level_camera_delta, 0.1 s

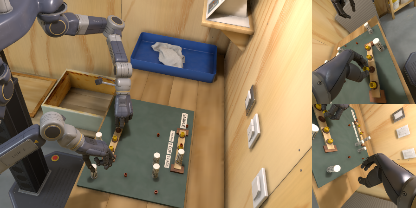R -117 831 503, 13 94 -30, 92 0 39, 29, tips 15 25 125, 24 69 125, 6 69 125, -10 40 66, -21 39 59. L -72 921 780, 0 100 0, -10 0 99, 9, tips 16 -34 124, 24 -58 125, 6 -59 125, -10 -42 56, -22 -42 51. Base. Camera 996, 7 71 70, 100 -10 0

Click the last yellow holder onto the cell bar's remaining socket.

R500500500500500500499t500500500i500500500m500500500r500500500l500500500 L494511497500501500491t502483494i498509497m500507496r500499500l500500500 B500500500
